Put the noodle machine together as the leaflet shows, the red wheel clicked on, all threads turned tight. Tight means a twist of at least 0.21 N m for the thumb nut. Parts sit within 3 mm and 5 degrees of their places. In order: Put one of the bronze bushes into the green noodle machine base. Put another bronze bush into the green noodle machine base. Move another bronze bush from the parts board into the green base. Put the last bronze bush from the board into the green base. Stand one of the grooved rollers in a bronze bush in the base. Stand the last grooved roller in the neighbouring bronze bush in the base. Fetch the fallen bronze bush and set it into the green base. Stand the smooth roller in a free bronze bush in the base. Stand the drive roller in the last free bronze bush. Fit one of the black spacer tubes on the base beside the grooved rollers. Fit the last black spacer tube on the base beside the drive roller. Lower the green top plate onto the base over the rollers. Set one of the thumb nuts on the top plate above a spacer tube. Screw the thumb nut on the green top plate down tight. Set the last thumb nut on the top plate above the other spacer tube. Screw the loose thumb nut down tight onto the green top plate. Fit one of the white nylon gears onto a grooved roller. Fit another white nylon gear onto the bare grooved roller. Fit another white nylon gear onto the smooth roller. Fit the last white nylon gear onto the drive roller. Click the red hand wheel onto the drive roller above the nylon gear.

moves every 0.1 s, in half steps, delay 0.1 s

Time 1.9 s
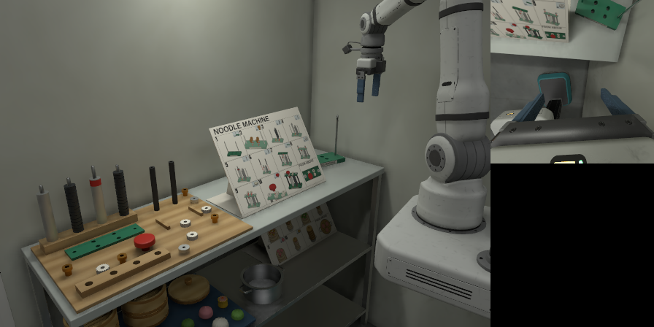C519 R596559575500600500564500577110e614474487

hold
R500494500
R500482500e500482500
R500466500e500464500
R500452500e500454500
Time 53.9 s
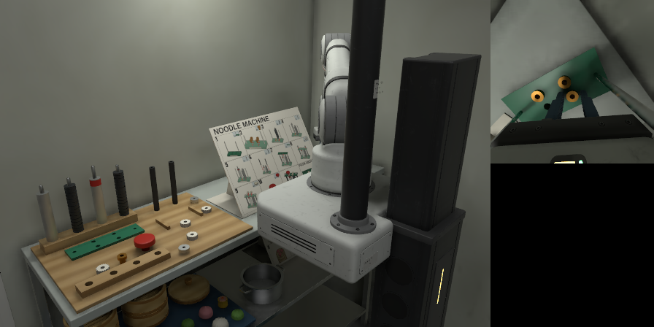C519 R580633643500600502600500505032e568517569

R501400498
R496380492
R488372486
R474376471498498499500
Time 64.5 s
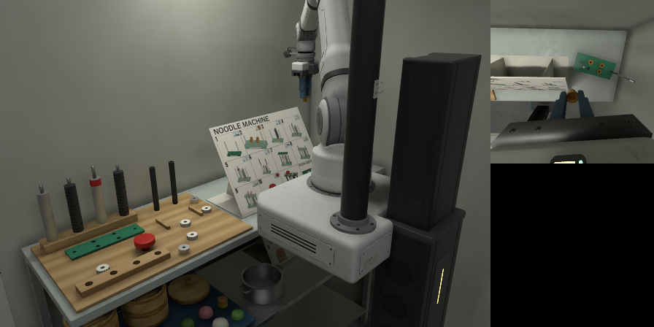C519 R556568625500600501568499573021e554473538

R554594564501498498500
R542612551
R528626533
R516632519
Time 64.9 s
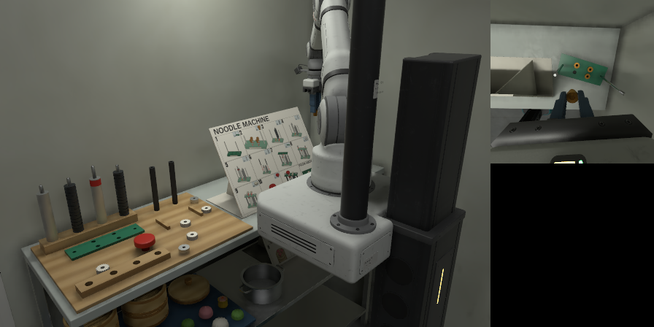C519 R565590636501600501567499574021e559487553

R506634509
R500632503
R498622499
R498606499
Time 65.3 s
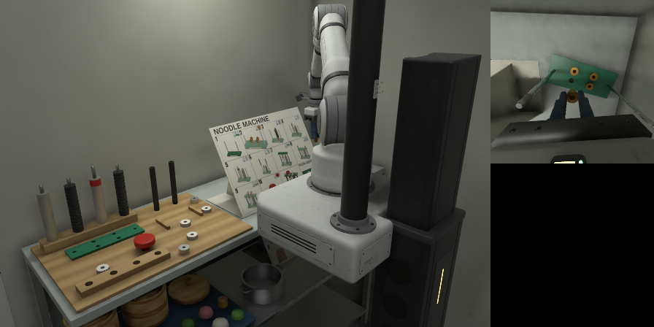C519 R566618637501600501567499574021e560502563

R500580500
R500556500
R500528500
R500508500
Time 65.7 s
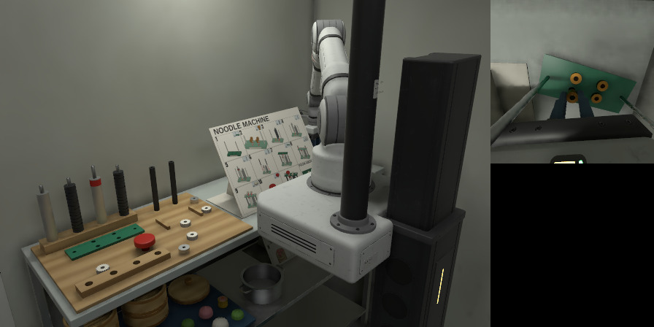C519 R566631637501600501567499574021e560510567

hold
hold
R501502498
R500504497
R500508497
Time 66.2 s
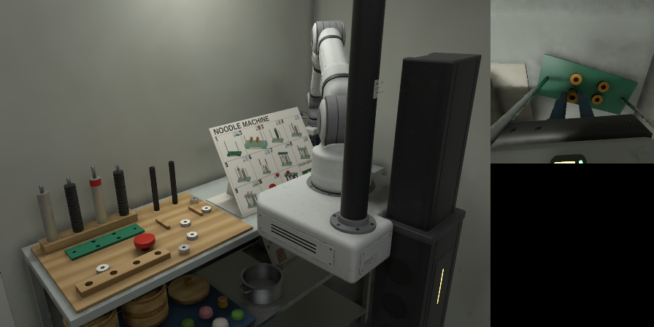C519 R566631637501600501567498574021e560510567

R498508499
R500508500
R500508500
R501510498
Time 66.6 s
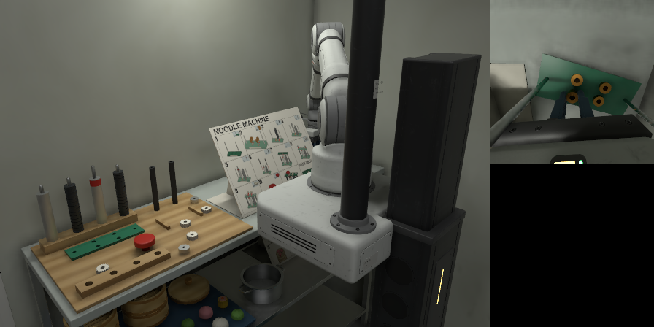C519 R566634637501600501567498574021e560511567

R500508500
R500508500
R500508500
R500510500
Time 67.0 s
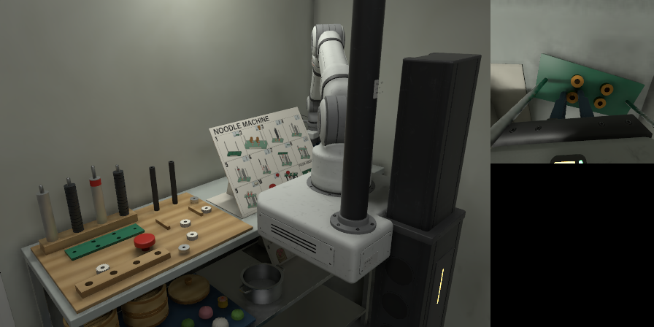C519 R566635637501600501567498574021e560512568

R500510500
R500508500
hold
hold
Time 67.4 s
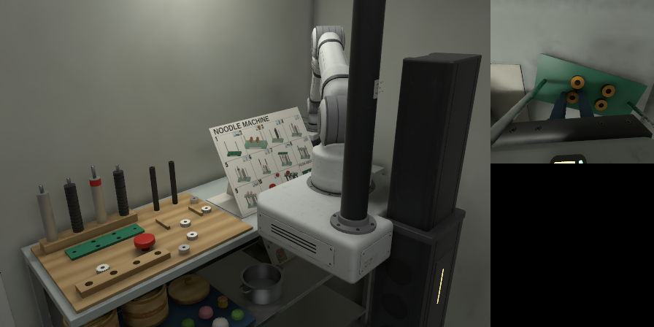C519 R566636637501600501567499574021e560513568

R500502500500500500510
R498500499
hold
hold
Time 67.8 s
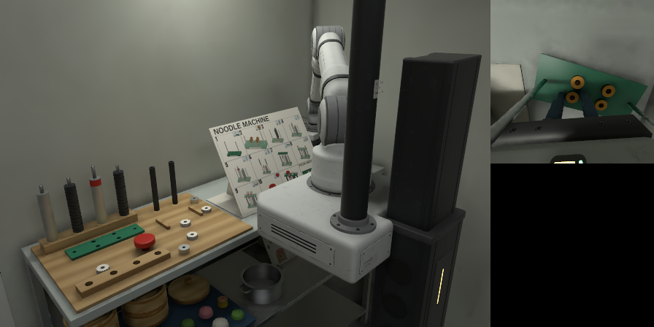C519 R566636637501600501567499574031e560513568

hold
R500500500500500500490
hold
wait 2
R500496500
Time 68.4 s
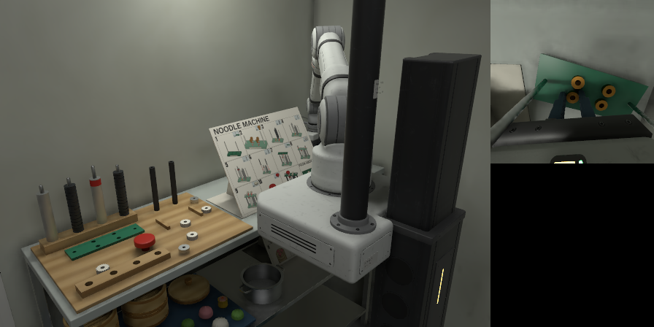C519 R566636637501600501567499574022e560513568

R500488500
R500470500
R500450500
R500418500
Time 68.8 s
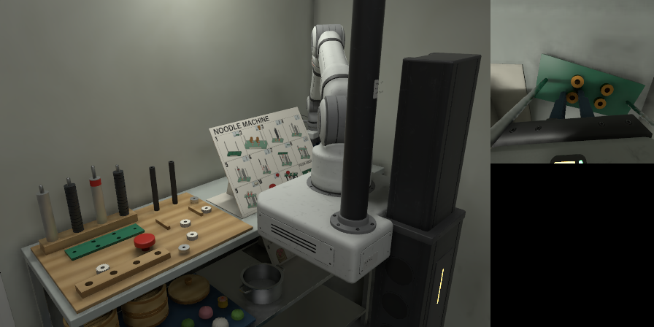C519 R566632637501600501567499574022e560509566

R501390498
R501372498
R500366497
R498366499
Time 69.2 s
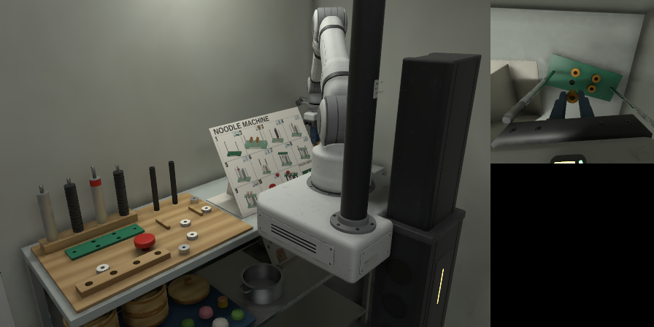C519 R566609637501600501567499574022e560495558

R495366496
R485368489
R473374480500502500500
R452394465
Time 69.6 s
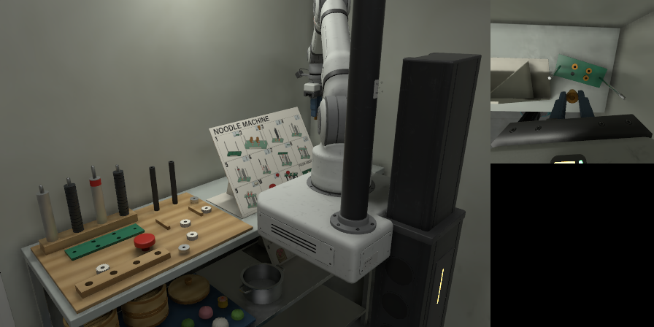C519 R563578635501600501567499574022e557482548

R434420452
R413454439500502500500
R397480430500504500520
R391496425
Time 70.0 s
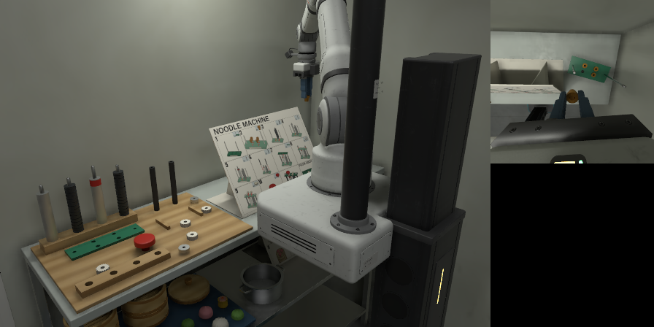C519 R545566622501600502569498573022e550471535

R391500423499502502500
R391504423499502502500
R391504423499504502500
R391502423
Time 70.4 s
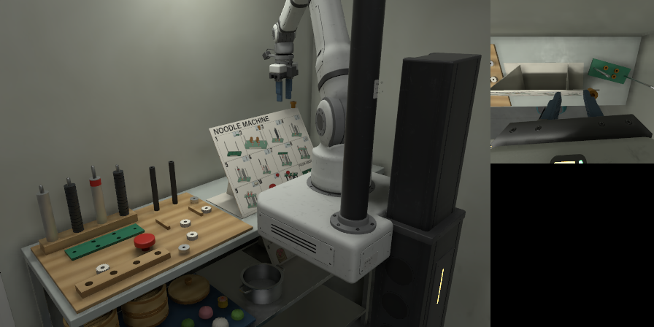C519 R525566608501600502570498572042e541464525

R391502423499502502500
R391504423499504502500
R389504424
R391508425499502502500
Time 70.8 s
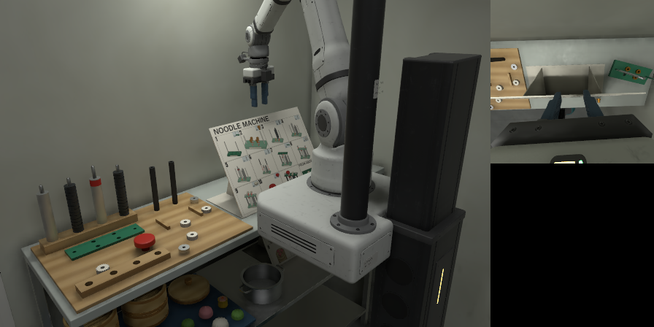C519 R502567592500600501572499570042e534461516

R391512425499502502500
R391516425499504502500
R389518424
R391520425500502500500
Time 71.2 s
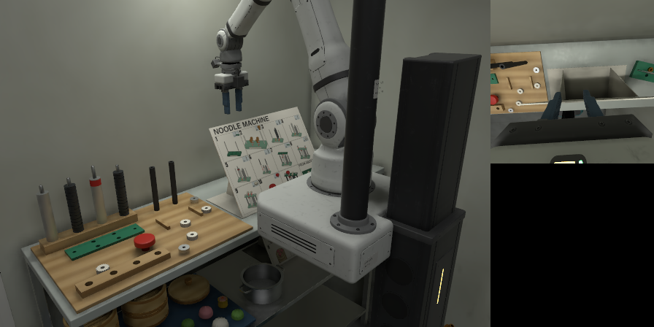C519 R479570576500600501573499568042e525462511

R391520425500502500500
R391520425499504502500
R391520425
R391518425499502502500
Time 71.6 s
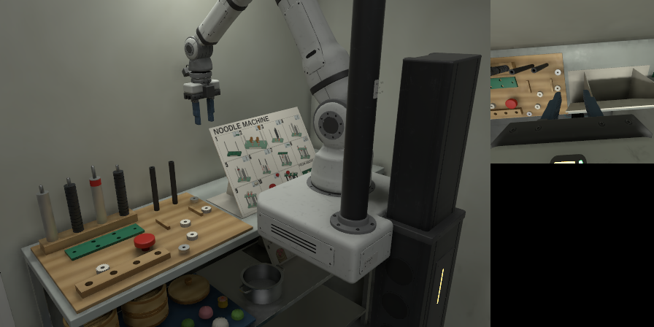C519 R456574560501600501575499566042e513465508

R389518424499502502500
R389520424499504502500
R391520425
R391520425499502502500
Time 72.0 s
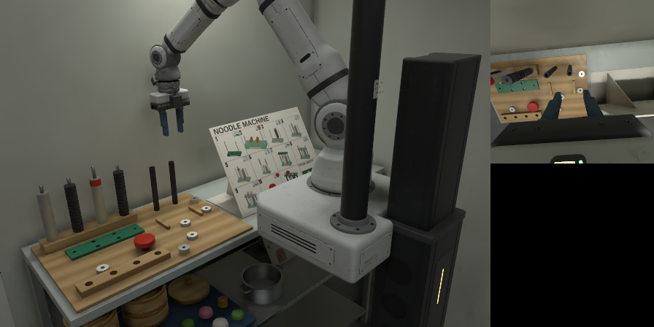C519 R430579542501600501576499565042e500471504

R391520425499504502500
R394520428
R402524434
R423532446500502500500
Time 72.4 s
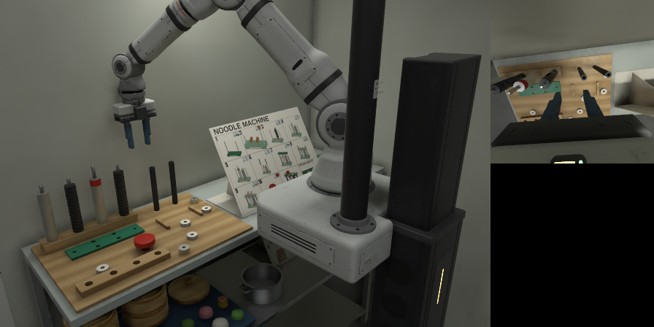C519 R410583528501600500577499563042e486481499

R446538463
R471544482
R492542494
R500528500
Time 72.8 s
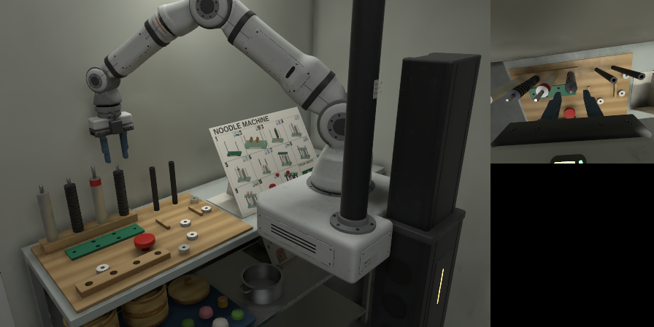C519 R400591521501600500578499563042e478488497

hold
hold
hold
R500518500
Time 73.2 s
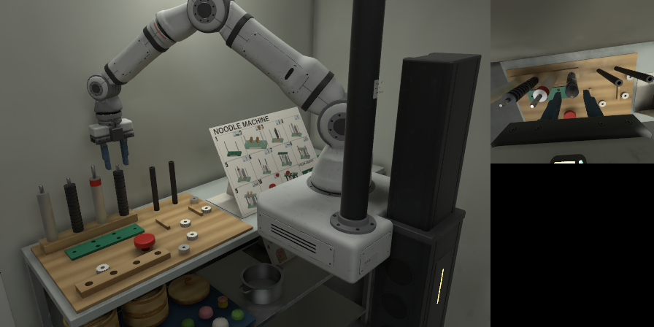C519 R400594521501600500578499563042e478488498

R500536500
R500546500
R500540500
R500530500
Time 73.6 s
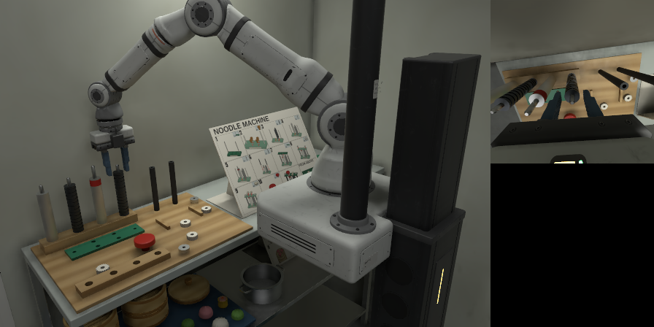C519 R400602521501600500578499563042e475492499

R500516500
R500508500
hold
hold
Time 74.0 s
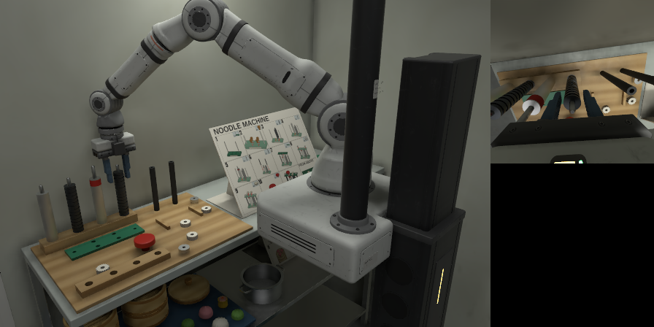C519 R400604521501600500578499563042e474493499

R500498500500500500460
R500498500500500500460
R500498500500500500461
hold
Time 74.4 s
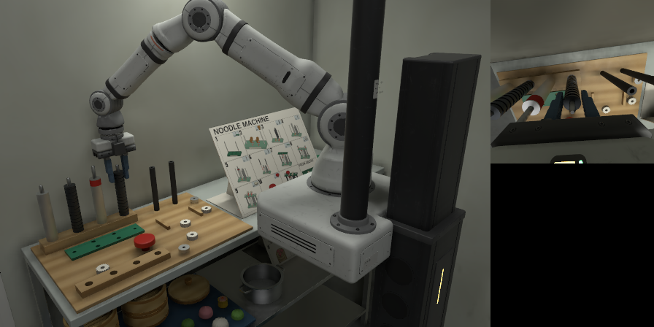C519 R400604521501600500578499563030e474493499

R501498498
R501486498
R500474500
R500466500
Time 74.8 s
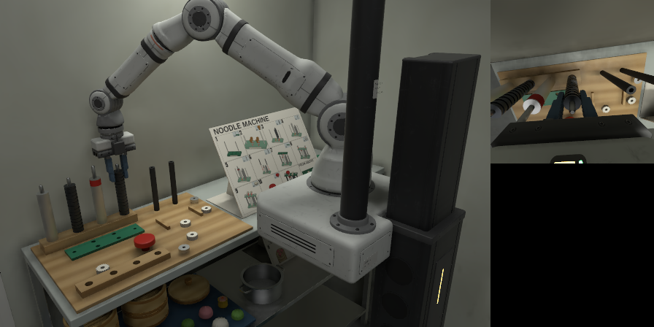C519 R400602521501600500578499563029e475492498

R500464500
R500464500
R501466498
R503478500
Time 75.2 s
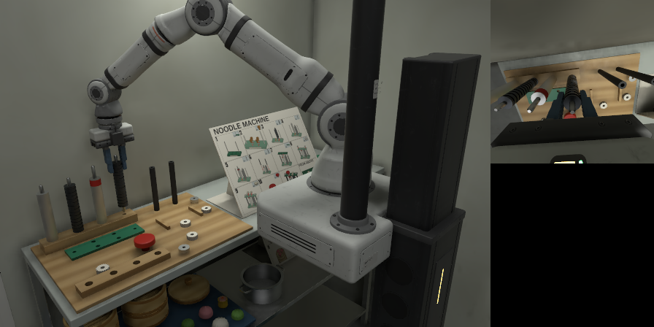C519 R400595521501600500578499563029e477489498

R500490500
hold
hold
R508472503
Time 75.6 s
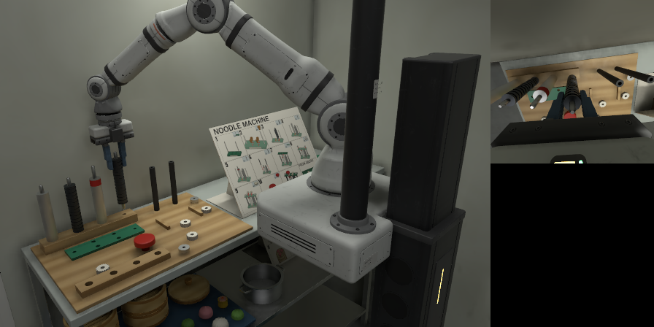C519 R400594521501600500578499563029e478489498

R516442509
R526410519
R534392525
R544382532
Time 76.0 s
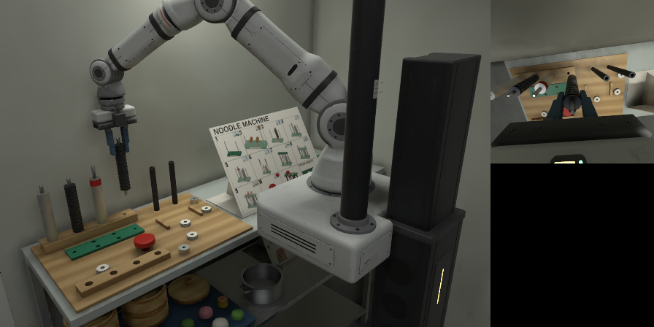C519 R405578525501600500578499563029e486480498

R556384538
R576408553
R592438567
R603460575500500500500
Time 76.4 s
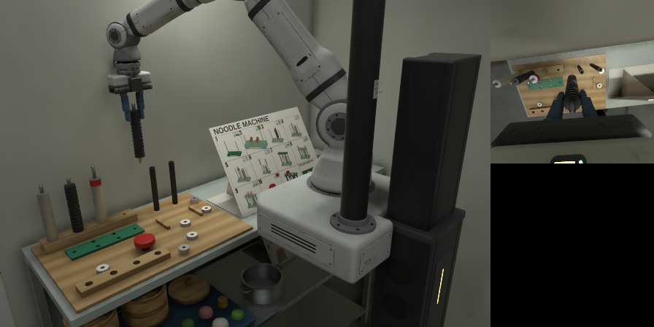C519 R420559535500600500578500563029e500469499

R608470579
R611474579
R611474579500500500500
R610474580
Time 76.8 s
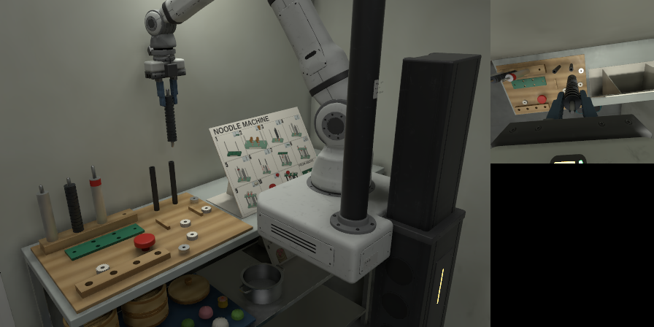C519 R443553552500600500578500563029e515462502

R610474580
R608474579
R608474579
R610474580
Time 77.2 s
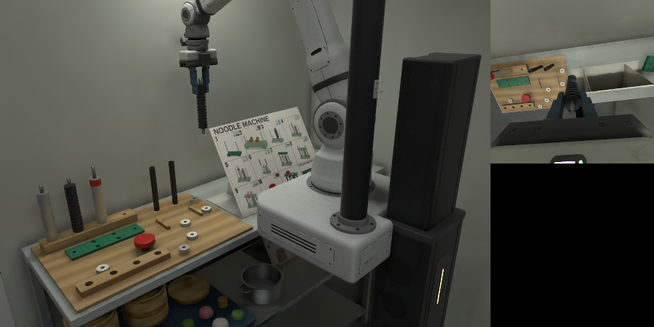C519 R468547571500600500578500563029e526459504

R610474580
R610474580
R609474582
R609474582
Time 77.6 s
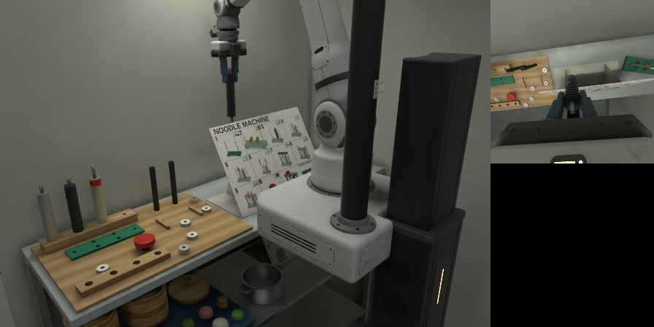C519 R492542588499600500578500563029e534458508

R609474582
R609474582
R609474582
R609474582
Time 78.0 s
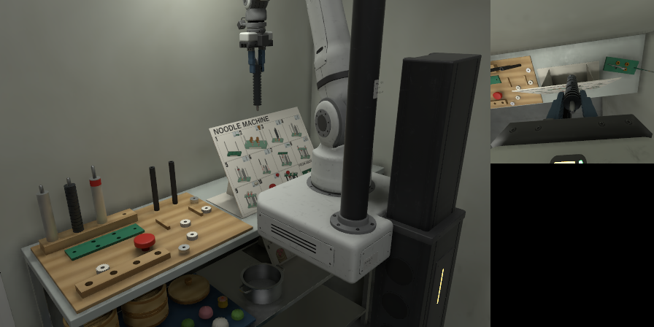C519 R512537602499600500578500563029e540460515

R610476580
R610480580
R610488583
R610498583
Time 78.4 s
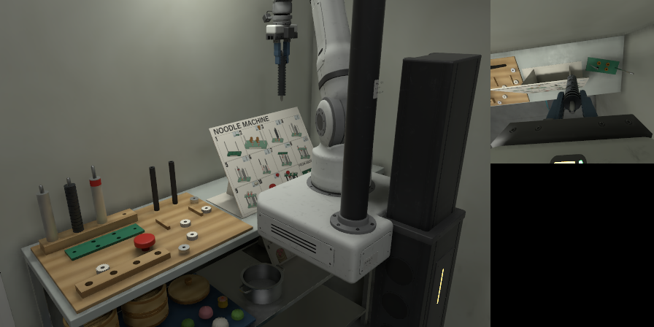C519 R535533619499600500578500563029e547465527

R609512582
R600540573
R589570565
R576594558
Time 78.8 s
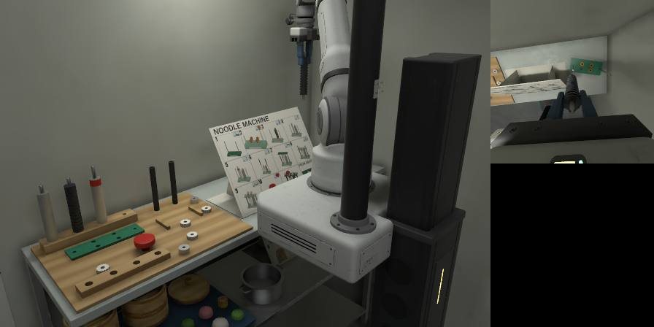C519 R556541635499600500578500563029e555475541

R565608550
R554618542
R544622535
R539626531
